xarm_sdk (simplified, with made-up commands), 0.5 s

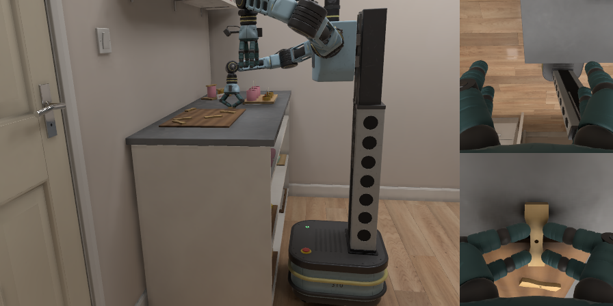R 549 -305 826, 0 17 -99, -100 -1 0, 11, tips 18 -13 108, 19 14 108, -19 13 108, -19 -14 108. L 350 290 1095, 0 0 -100, 0 -100 0, 112, tips 19 66 131, 19 -66 131, -19 -66 131, -19 66 131. Base. Camera 109 1744 1171, 21 -94 -27, -98 -21 -4
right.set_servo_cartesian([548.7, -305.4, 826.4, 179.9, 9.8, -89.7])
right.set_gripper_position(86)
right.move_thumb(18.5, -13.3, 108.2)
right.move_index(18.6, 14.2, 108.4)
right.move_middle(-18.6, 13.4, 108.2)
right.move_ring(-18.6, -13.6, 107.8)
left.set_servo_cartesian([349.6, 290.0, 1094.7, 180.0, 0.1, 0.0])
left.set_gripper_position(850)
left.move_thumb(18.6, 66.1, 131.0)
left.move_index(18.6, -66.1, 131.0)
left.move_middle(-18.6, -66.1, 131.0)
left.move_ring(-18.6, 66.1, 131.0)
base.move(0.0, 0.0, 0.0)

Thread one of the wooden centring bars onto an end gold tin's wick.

right.set_servo_cartesian([548.7, -305.7, 825.4, 180.0, 10.0, -89.7])
right.set_gripper_position(101)
right.move_thumb(18.5, -15.3, 108.2)
right.move_index(18.6, 16.2, 108.5)
right.move_middle(-18.6, 15.4, 108.1)
right.move_ring(-18.6, -15.6, 107.8)
left.set_servo_cartesian([349.4, 290.2, 1094.7, 180.0, 0.1, 0.0])
base.move(-0.1, -0.2, 0.0)
